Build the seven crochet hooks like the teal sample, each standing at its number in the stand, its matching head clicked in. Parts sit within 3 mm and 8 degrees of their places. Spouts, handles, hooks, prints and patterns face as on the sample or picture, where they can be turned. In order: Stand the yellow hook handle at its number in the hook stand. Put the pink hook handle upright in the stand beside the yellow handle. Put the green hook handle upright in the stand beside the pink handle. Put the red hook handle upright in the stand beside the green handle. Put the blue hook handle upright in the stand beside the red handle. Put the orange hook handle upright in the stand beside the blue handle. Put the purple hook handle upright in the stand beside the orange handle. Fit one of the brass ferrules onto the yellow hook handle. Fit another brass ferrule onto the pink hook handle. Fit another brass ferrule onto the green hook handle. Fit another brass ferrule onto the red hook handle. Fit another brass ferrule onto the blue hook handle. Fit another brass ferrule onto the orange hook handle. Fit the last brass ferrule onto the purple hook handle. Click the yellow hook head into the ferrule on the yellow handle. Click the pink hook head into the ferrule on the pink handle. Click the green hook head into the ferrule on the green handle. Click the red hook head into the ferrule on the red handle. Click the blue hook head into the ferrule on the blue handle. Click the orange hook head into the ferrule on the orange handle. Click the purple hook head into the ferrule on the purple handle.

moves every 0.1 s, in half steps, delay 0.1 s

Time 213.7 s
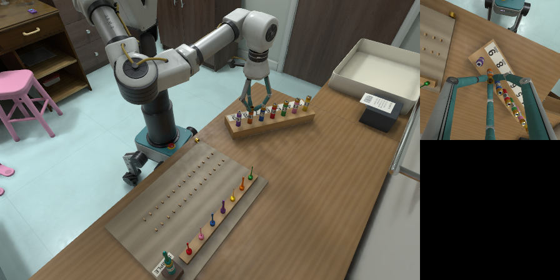C548 R534649429503600502573497568012t500488699i511507699m490507699e452587385

hold
R499506503t500520492i472484486m528484486
R499510503i471484486m528483486
R499516503
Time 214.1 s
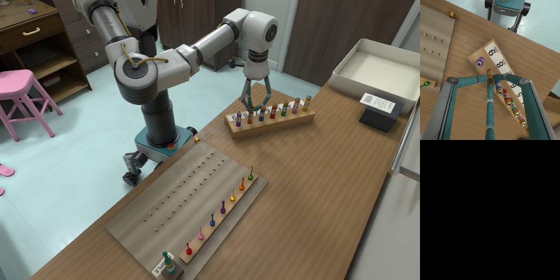C548 R534649429503600502573497568012t500488699i511507699m490507699e452587385

R499518503
R497518503
R497516503
R497514503
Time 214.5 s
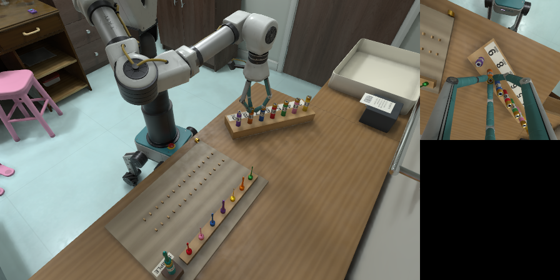C548 R535650429503600502573497568011t500489698i511507699m490507699e452588385

hold
hold
hold
hold
hold
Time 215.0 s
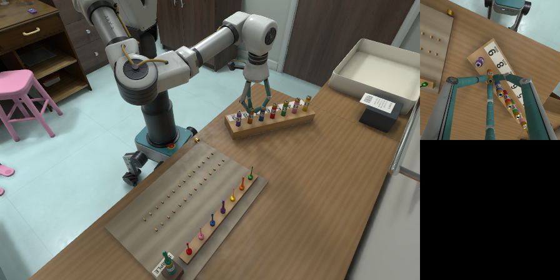C548 R535651429503600502574497568011t500489698i511507699m490507699e452588385

hold
R496504501t500517494i474485488m526484487
R496498501501504502500t500516495i475486489m525485488
R496498501501528502500t500515495i476487489m524486489
R497498503500556500500t500515495i477487490m523487489
R498500505500578500500t500515495i478488490m522487490
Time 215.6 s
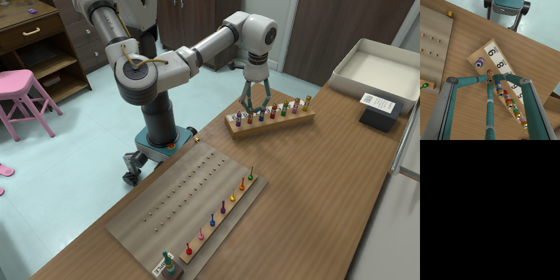C548 R534651429503600502574497567012t500488698i511507699m490507699e452588385

R498500505500588500500t500514495
R498500505500592500500m521487490
R498500505500588500500
R498500505500562500500e498512505
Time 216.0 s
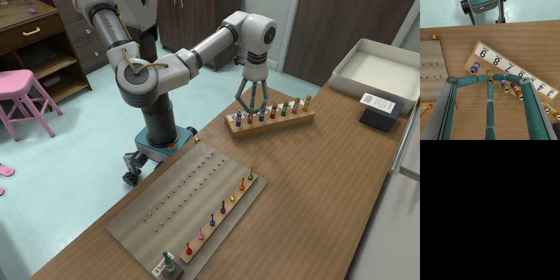C548 R534651429503600501595497530012t500488699i512507699m490507699e452592387

R499500503500534500500i479489491
hold
hold
hold
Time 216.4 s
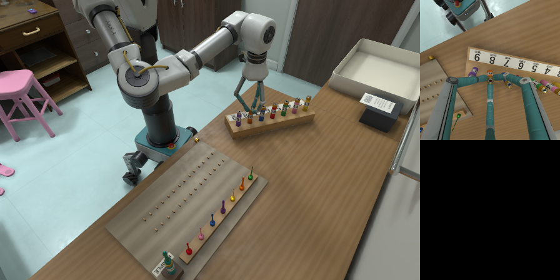C548 R534651429503600500600497497012t500488698i512507699m490507699e452593388

hold
Rt500507498i489494496m511493496
R499498503t500501500i500500501m500500501
Rt500499500i501501500m499500500
Rt500498500i501501500m499501500
Rt500498500i501501499m499501499
Rt500498500i502501500m498501500
Rm498501500
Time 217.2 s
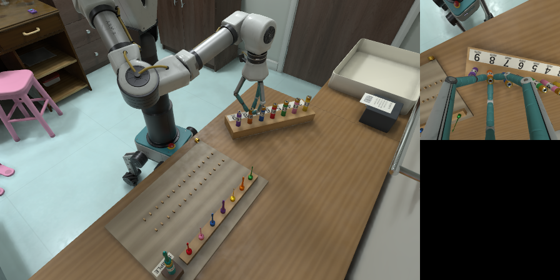C548 R534651429503600500600497496018t500485699i514508699m487508699e452593388

Rt500498500m498501500
Rt500498500m498501500
hold
Rt500499500m499500500
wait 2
R499486503i501501500
R497474503
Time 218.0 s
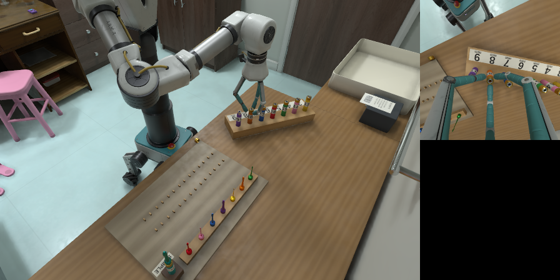C548 R534651429503600500600497497023t500482699i515509699m484509699e451593388

R494454500498496501500e503472486
R482442498498492501500e496450472
R453450488499486503500e468450459
R420472480501482502500e435464451
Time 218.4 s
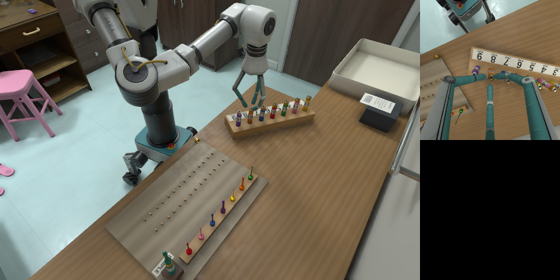C548 R533644429503600499600497499024t500482699i516510699m484509699e452589386

R394506473501478502500
R385532472501476502500
R385548472499476503500
R387554471500476504500
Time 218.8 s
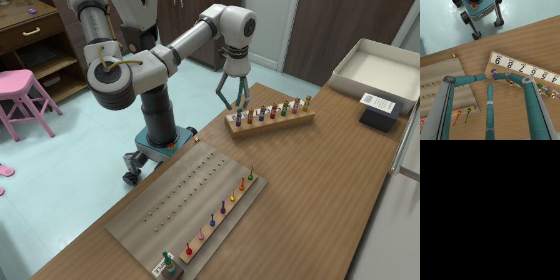C548 R519644425503600500599497510024t500482699i516510699m484509699e439585378

R387556471499476503500
R390556472501476502500
R392558474501478502500
R401560475501478502500
